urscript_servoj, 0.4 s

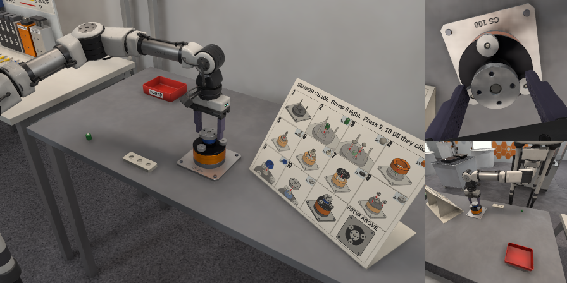R joints 2 102 94 80 -102 -88 -83, 673 -402 109, 0 0 -100, 0 100 0, 66. Torso joints 662. Base. Camera -76 -910 693, 69 46 -57, 55 -83 0
servoj([0.0433, 1.7785, 1.6360, 1.4045, -1.7870, -1.5438, -1.4428])
rq_move(102)
set_torso([0.662])
set_base([0.000, 0.000, 0.0000])

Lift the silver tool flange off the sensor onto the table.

servoj([0.0434, 1.7780, 1.6353, 1.4040, -1.7863, -1.5445, -1.4456])
rq_move(208)
